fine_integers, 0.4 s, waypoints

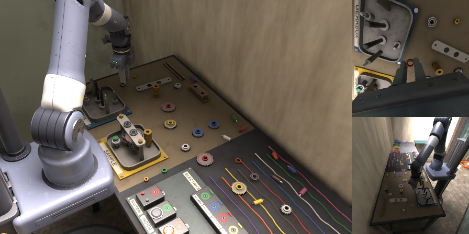R 397 319 123, 0 0 -100, 80 60 0, 19. Base. Camera -48 -752 939, 40 63 -67, 85 -53 1
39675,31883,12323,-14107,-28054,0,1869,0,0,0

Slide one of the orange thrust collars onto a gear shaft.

29527,36761,13979,-14456,-27876,70,0,-8,-9,0
